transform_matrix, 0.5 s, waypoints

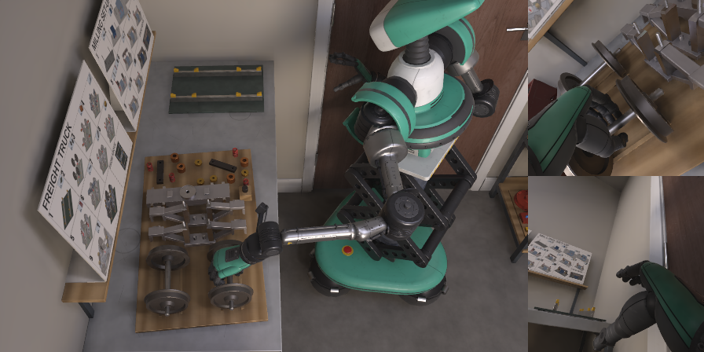R 363 -97 36, 70 69 -15, 29 -9 95, 96, tips 15 -12 123, 21 106 124, 4 106 125, -13 107 122, -28 104 102. L 165 743 64, 0 0 -100, -80 -60 0, 23, tips 15 -28 124, 21 -66 125, 4 -65 125, -12 -65 122, -28 -67 109. Base. Camera -288 1189 1299, 37 -48 -79, -80 -60 -1
right matrix: -0.649 0.288 0.704 0.363 0.714 -0.089 0.694 -0.097 0.263 0.953 -0.148 0.036; gripper: 0.096; thumb: 0.015 -0.012 0.123; index: 0.021 0.106 0.124; middle: 0.004 0.106 0.125; ring: -0.013 0.107 0.122; little: -0.028 0.104 0.102
left matrix: 0.598 -0.801 0.000 0.165 -0.801 -0.598 0.004 0.743 -0.003 -0.002 -1.000 0.064; gripper: 0.023; thumb: 0.015 -0.028 0.124; index: 0.021 -0.066 0.125; middle: 0.004 -0.065 0.125; ring: -0.012 -0.065 0.122; little: -0.028 -0.067 0.109
base: 0.000 0.000 0.000

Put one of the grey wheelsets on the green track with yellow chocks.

left gripper: 0.008; thumb: 0.015 -0.035 0.124; index: 0.021 -0.058 0.125; middle: 0.004 -0.056 0.125; ring: -0.012 -0.055 0.122; little: -0.028 -0.057 0.109
base: 0.000 0.000 -0.001
